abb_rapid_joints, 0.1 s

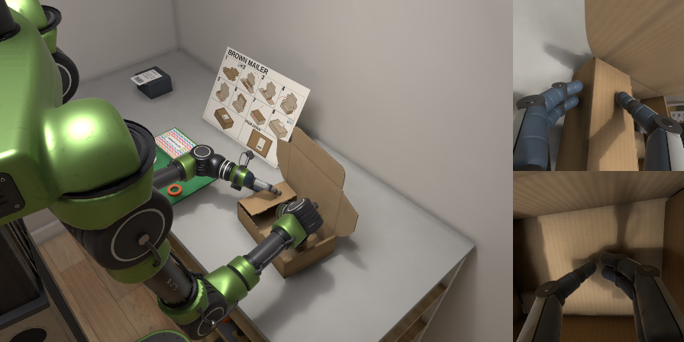R joints -13 9 86 43 -75 96, 558 -30 823, 21 10 -97, -2 -99 -11, 5, tips 0 -12 145, 12 11 146, -12 11 147. L joints 8 -5 91 86 -65 51, 583 119 879, 72 -40 -58, -2 -84 55, 48, tips 0 33 145, 12 -29 146, -12 -35 146. Torso joints 661. Base. Camera 29 -652 1839, 40 62 -68, 84 -54 0
T_ROB_R: MoveAbsJ [-12.8,9.1,86.2,43.3,-74.6,96.3], vmax, fine, tool0;
T_ROB_R: g_MoveTo 5.3;
T_ROB_R: Set_thumb [0.0,-11.7,145.3];
T_ROB_R: Set_index [11.5,10.5,146.4];
T_ROB_R: Set_middle [-11.5,10.8,146.6];
T_ROB_L: MoveAbsJ [7.5,-4.5,91.2,85.9,-64.9,51.2], vmax, fine, tool0;
T_ROB_L: g_MoveTo 47.6;
T_ROB_L: Set_thumb [0.0,32.9,144.9];
T_ROB_L: Set_index [11.5,-29.2,145.8];
T_ROB_L: Set_middle [-11.5,-34.6,146.1];
Set_torso [660.8];
Set_base [0.0,0.0,0.0];

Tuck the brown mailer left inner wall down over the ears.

T_ROB_R: MoveAbsJ [-12.6,8.9,84.8,43.6,-73.5,94.9], vmax, fine, tool0;
T_ROB_R: g_MoveTo 16.6;
T_ROB_R: Set_thumb [0.0,-11.8,145.7];
T_ROB_R: Set_index [11.5,10.2,146.6];
T_ROB_R: Set_middle [-11.5,33.1,152.6];
T_ROB_L: MoveAbsJ [3.4,-6.3,95.2,76.0,-58.9,50.2], vmax, fine, tool0;
T_ROB_L: g_MoveTo 39.8;
T_ROB_L: Set_thumb [0.0,28.6,144.4];
T_ROB_L: Set_index [11.5,-26.4,145.8];
T_ROB_L: Set_middle [-11.5,-30.8,146.2];
Set_base [-0.1,0.0,0.0];
